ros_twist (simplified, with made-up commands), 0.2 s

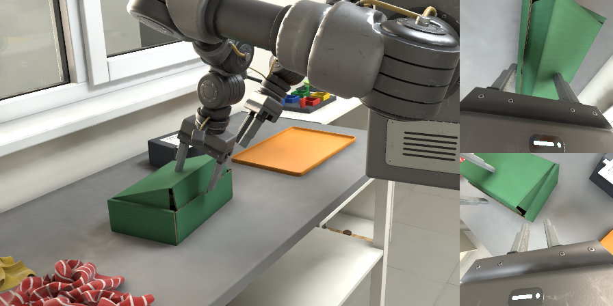R 514 -184 131, 39 47 -79, 69 -72 -9, 30. L 534 3 108, 35 0 -94, 94 -2 35, 76. Base. Camera -43 932 547, 44 -83 -34, -89 -45 -4

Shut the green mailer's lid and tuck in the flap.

right_twist: {linear: {x: 0.008, y: -0.081, z: 0.040}, angular: {x: -0.27, y: 0.29, z: -1.17}}
right_gripper: {position: 0.030}
left_twist: {linear: {x: -0.027, y: 0.002, z: -0.015}, angular: {x: 0.02, y: 0.69, z: -0.04}}
left_gripper: {position: 0.075}
cmd_vel: {linear: {x: 0.000, y: 0.000}, angular: {z: 0.00}}
